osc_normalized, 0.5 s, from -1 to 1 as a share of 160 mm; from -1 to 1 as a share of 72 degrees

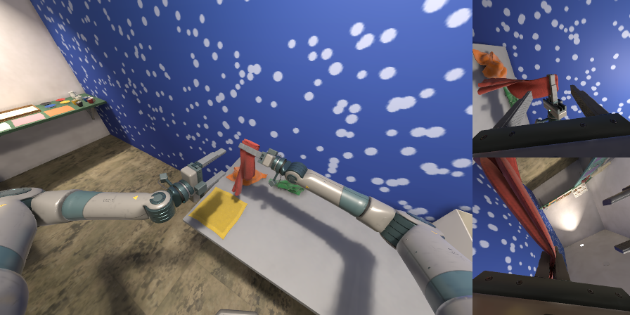R 727 6 423, 57 82 5, -67 43 61, 7. L 591 85 436, 82 -57 -8, 7 -5 100, 100. Base. Head 3 40. Camera 141 5 852, 76 4 -65, 5 -100 0

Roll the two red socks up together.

[0.005, -0.006, -0.001, 0.352, 0.513, 0.030, 0.92, 0.000, 0.000, 0.000, 0.000, 0.000, 0.000, -0.56, 0.000, 0.000, 0.000, 0.000, 0.000]
